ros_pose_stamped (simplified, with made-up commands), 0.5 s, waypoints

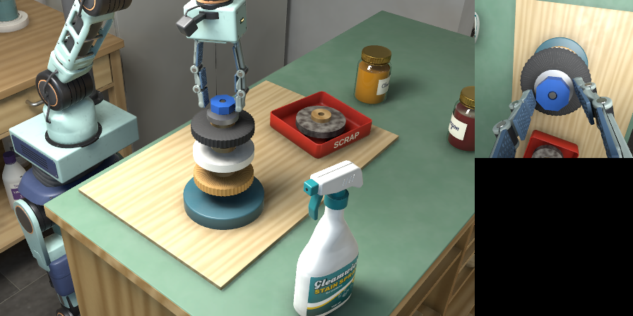R 574 -12 269, 9 -2 -100, -93 -37 -7, 60. Base. Camera 1220 -732 842, -52 62 -59, 76 65 0
pose: {position: {x: 0.5739, y: -0.0118, z: 0.2692}, orientation: {x: -0.826, y: 0.562, z: -0.042, w: 0.016}}
gripper: {position: 0.0596}
base: {forward: 0.0000, left: 0.0000, turn_left: 0.000}

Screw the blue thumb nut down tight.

pose: {position: {x: 0.5744, y: -0.0113, z: 0.2687}, orientation: {x: -0.993, y: 0.105, z: -0.044, w: -0.007}}
base: {forward: -0.0001, left: -0.0002, turn_left: 0.000}
